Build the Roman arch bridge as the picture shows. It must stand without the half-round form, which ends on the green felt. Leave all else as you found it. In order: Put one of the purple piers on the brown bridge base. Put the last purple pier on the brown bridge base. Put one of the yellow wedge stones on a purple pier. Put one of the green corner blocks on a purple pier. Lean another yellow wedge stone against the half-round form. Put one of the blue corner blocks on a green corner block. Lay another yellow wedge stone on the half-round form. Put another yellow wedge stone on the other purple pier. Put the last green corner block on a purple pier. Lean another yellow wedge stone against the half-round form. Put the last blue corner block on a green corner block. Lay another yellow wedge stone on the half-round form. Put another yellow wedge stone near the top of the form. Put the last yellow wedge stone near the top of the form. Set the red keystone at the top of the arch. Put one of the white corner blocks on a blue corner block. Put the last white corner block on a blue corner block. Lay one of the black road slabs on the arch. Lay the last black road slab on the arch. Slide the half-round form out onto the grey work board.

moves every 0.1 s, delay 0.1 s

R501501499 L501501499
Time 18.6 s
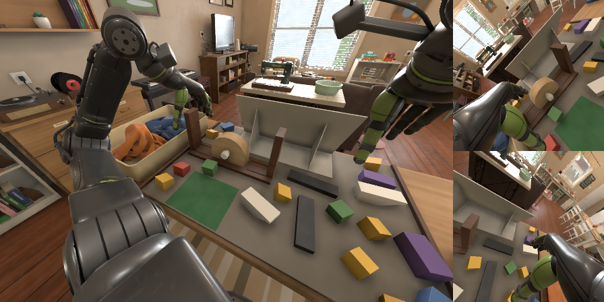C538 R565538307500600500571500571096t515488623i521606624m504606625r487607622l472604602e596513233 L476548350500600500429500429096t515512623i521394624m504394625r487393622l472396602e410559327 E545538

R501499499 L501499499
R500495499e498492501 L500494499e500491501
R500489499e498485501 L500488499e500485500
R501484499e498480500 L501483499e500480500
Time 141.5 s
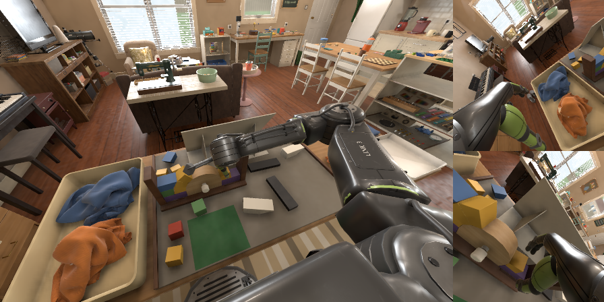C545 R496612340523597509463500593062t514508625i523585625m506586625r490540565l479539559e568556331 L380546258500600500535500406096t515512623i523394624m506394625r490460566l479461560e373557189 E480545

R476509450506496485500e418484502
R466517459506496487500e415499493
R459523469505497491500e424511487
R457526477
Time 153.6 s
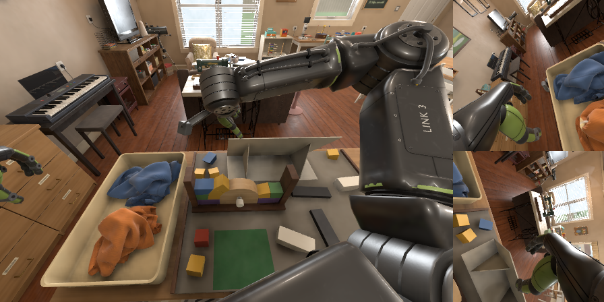C545 R506573350546586520460500591062t515508624i524585626m506585625r490540566l479539559e570520322 L385574298492600500537503407061t515491624i524415625m506415625r490460566l479461560e373533201 E480545

B509498525
B504499510
hold
hold
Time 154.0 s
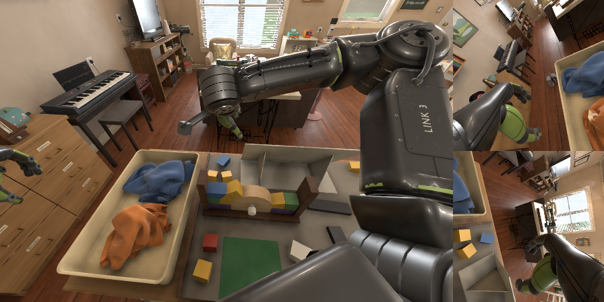C545 R506572350546586520460500591062t515508624i524585626m506585625r490540566l479539559e570519321 L385574297492600500537503407061t515491624i524415625m506415625r490460566l479461560e373533201 E480545

hold
hold
R500506500500504501500
R500512499499510503500
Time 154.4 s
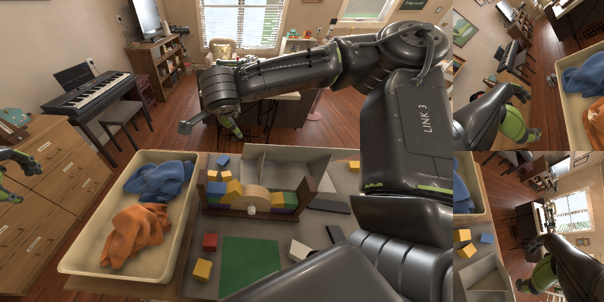C545 R506573350546587520460500592062t515508624i524585626m506585625r490540566l479539559e569520322 L384574298492600500537503407061t515491624i524415625m506415625r490460566l479461560e373532202 E480545

R499520499498517505500
R498527498499523507500
R496531498499527508500e477509508
R494533497500528508500e473502505
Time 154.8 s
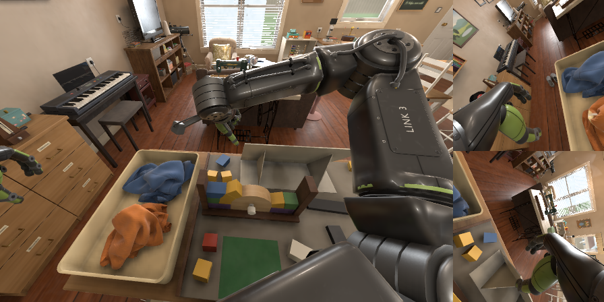C545 R505580350543590508483500598062t515508624i524585626m506585625r490540566l479539559e564523325 L384574298491600500537503407061t515491624i524415625m506415625r490460566l479461560e373532202 E480545

R492532495501528508500e473505505
R491531494502529508500e475511506
R492532496502529508500e475507503
R494532500503528508500e479509503
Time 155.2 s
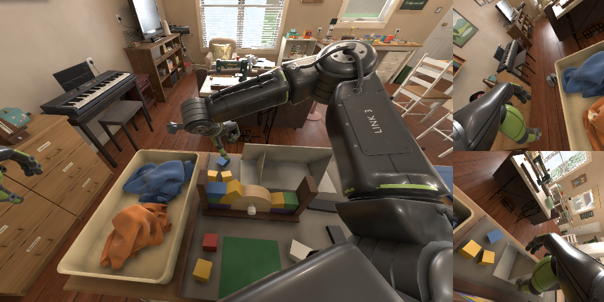C545 R501594347531595492526500597062t515508624i524585626m506585625r490540566l479539559e552527328 L385574298492600500537503407061t515491624i524415625m506415625r490460566l479461560e373533202 E480545

R498532503505528508500e485516505
R502534504505529507500e491521506
R505534506506529507500e493521505
R506533507507529506500
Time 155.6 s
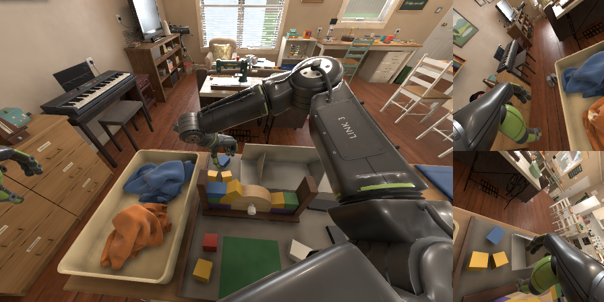C545 R499611348514598487568500573062t515508624i524585626m506585625r490540566l479539559e545537331 L385574298492600500537503407061t515491624i524415625m506415625r490460566l479461560e373533202 E480545

R506532507507528505500
R507532507507527504500
R507528506507524503500
R506523505506520503500
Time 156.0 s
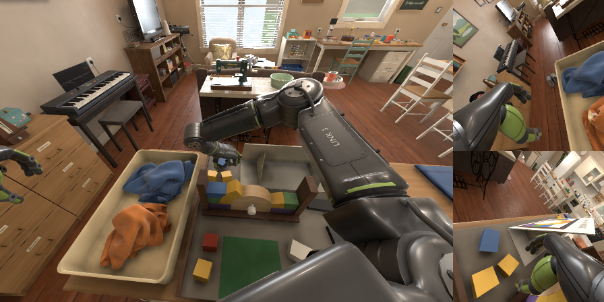C545 R501625352503600495592499538062t515508624i524585626m506585625r490540566l479539559e542548332 L385574298492600500537503407061t515491624i524415625m506415625r490460566l479461560e373533202 E480545

R504517503504514502500
R503511502503509501500
R502505501
R501502500501501500500
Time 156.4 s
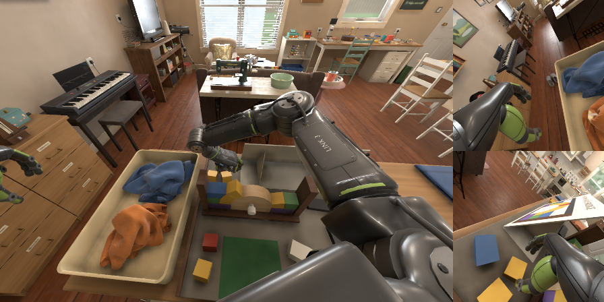C545 R502631354500600500598500521062t515508624i524585626m506585625r490540566l479539559e542551332 L385574298492600500537503407061t515491624i524415625m506415625r490460566l479461560e373533202 E480545

R501501499
hold
R502502499
R501506499500500501500
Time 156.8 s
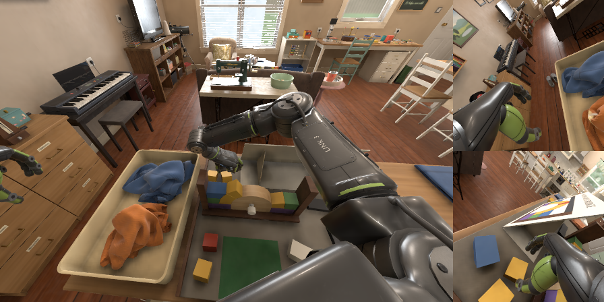C545 R502631354500600501598500520062t515508624i524585626m506585625r490540566l479539559e542552332 L385574298492600500537503407061t515491624i524415625m506415625r490460566l479461560e373533202 E480545

R500512499e497502500
R501517499500499501500e496504499
R501520499t500505500i500496500m500495500
R501517498
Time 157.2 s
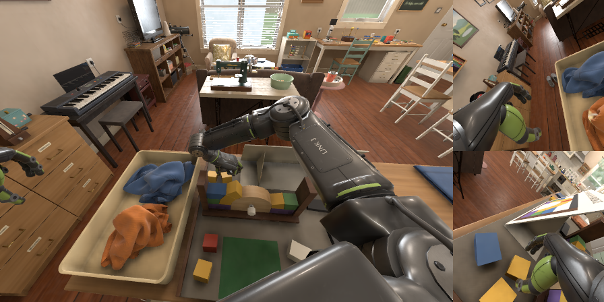C545 R501636354499600501598501520062t515508624i524585626m506585625r490540566l479539559e541554332 L385574298491600500537503407061t515491624i524415625m506415625r490460566l479461560e373533202 E480545

R500508500t500505500i500496500m500495500
R500506500t500504500i500495500m500495500
Rt500499500i500495500m500495500
R499501499i500495500m500495500
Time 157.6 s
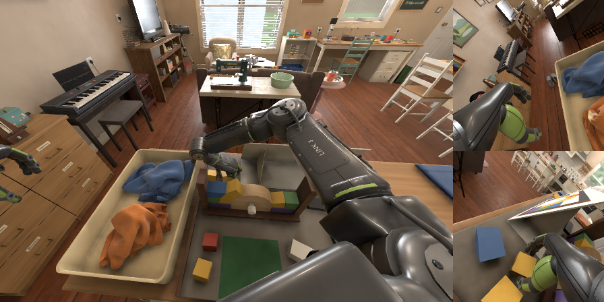C545 R501639354499600500598501520051t515514624i524580626m506579625r490540566l479539559e540556332 L385573298492600500537503407061t515491624i524415625m506415625r490460566l479461560e373532202 E480545

R499500499i500494500m500495500
R499500499i500494500m500495500
R499500499i500494500m500495500
Ri500494500m500495500
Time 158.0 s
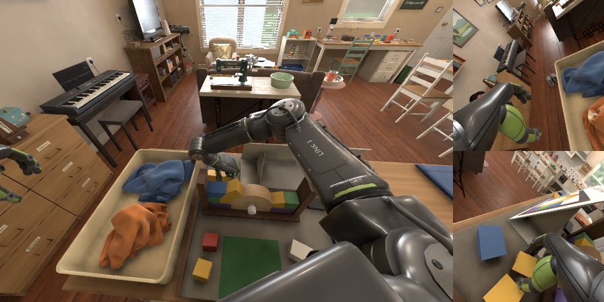C545 R500639353499600500598501520046t515512624i524573626m506573625r490540566l479539559e539556332 L385573298492600500537503407061t515491624i524415625m506415625r490460566l479461560e373532202 E480545

Ri500494500m500495500
Ri500499500m500495500
Rt500507500i500497499m500499499
Rt501514499i499495498m500497498r500501498l500500498
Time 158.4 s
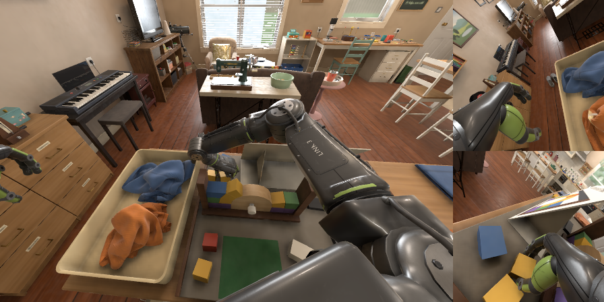C545 R500639353499600500598501520043t515510624i524568626m506567626r490540566l479539559e539556332 L385573298492600500537503407061t515491624i524415625m506415625r490460566l479461560e373532202 E480545

Rt501521497i499492497m500494497r500500497
R501500500i499491497m499492497r500500497l501500497
R501492500t501520497i499489498m499491497r500500497
R501482499500499500500r500500497l501501497
R499472495500491500500r500500497
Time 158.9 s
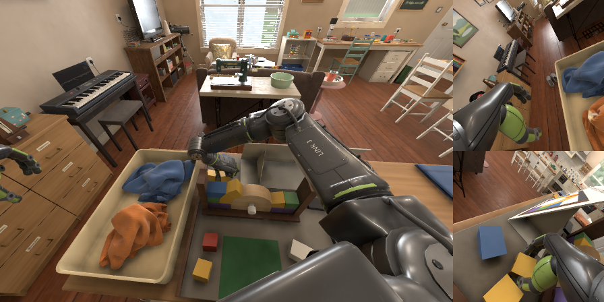C545 R500638353499600500598501520040t515513624i524568625m506568625r490540562l479539556e539555332 L385573298492600500537503407061t515491624i524415625m506415625r490460566l479461560e373532202 E480545

R498466490500481500500r500500497l500500498
R497462487500475500500r500501497l500500498e512464498
R498460485499473500500e513461496
R499460485499472500500e518465495
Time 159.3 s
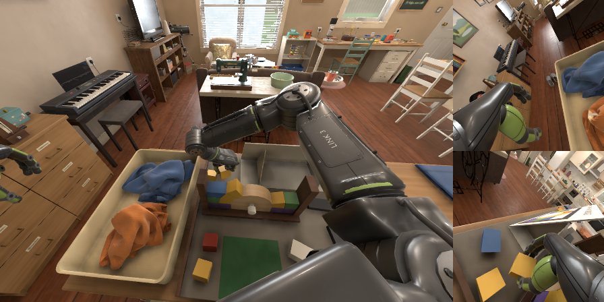C545 R499624350499600500590501544040t515513624i524568626m506568625r490540559l479540553e544544332 L385573298492600500537503407061t515491624i524415625m506415625r490460566l479461560e373532202 E480545

R500460485500471500500t502519497r499501498l500501499e521468493
R502459486500471500500e524468491
R505459486500472500500e528470489
R509461487500472500500r500502499l500501499e535473487
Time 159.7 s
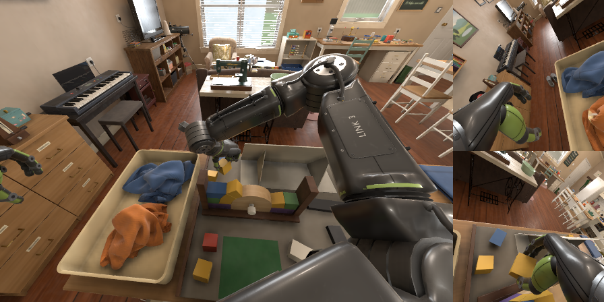C545 R498606343499600500563500578040t515513624i524568626m506568625r490542557l478541552e553531329 L385574298492600500537503407061t515491624i524415625m506415625r490460566l479461560e373532202 E480545

R513462488500472500500
R520464490499472500500
R527467492499471500500
R534473496500471500500
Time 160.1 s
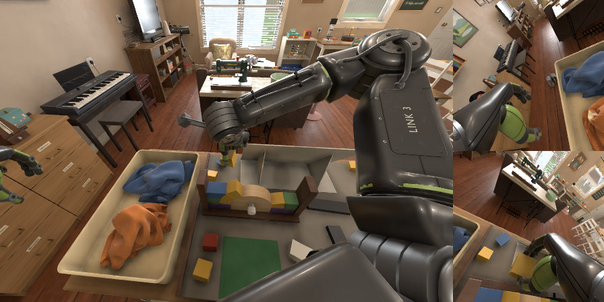C545 R504589338500600500525500597040t515513624i524568626m506568625r490543556l478542551e571522323 L385574298492600500537503407061t515491624i524415625m506415625r490460566l479461560e373533202 E480545

R538479499500472500500
R540485503500472500500
R539489506500473500500
R535493508500476500500
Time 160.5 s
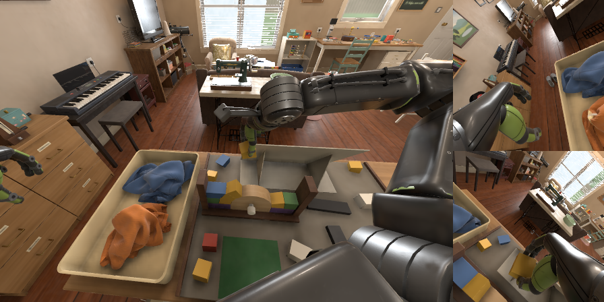C545 R519579338500600500482500598040t515513624i524568626m506568625r490543556l478542551e601529310 L384574298492600500537503407061t515491624i524415625m506415625r490460566l479461560e372533202 E480545

R529496509500480500500
R520498508500486499500
R512500506501491499500
R506501503
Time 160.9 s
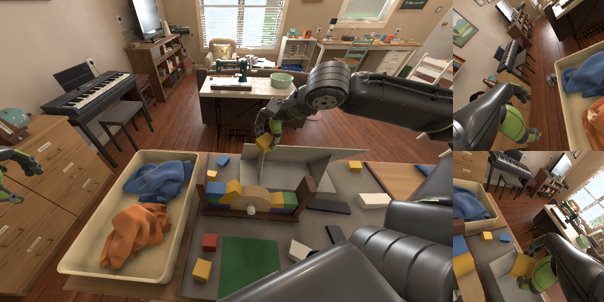C545 R532576342500600500452500588040t515513624i524568626m506568625r490543556l478542551e616542297 L384574298491600500537503407061t515491624i524415625m506415625r490460566l479461560e372533202 E480545

R502501500500499500500
hold
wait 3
R500501499
R499501499
